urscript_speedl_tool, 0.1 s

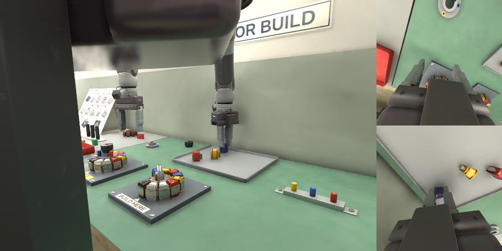R 135 214 828, 0 100 -1, -88 0 -47, 23. L -225 149 844, 0 100 0, 91 0 -41, 71. Base. Camera 259, 0 17 99, 100 2 0

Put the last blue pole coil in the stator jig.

speedl(in_tool([0.010, 0.042, -0.104, -0.01, 0.01, -0.44]), a=5) # right
rq_move(216) # right
speedl(in_tool([0.000, 0.000, 0.000, 0.00, 0.00, 0.00]), a=5) # left
rq_move(62) # left
set_base([0.000, 0.000, 0.00])
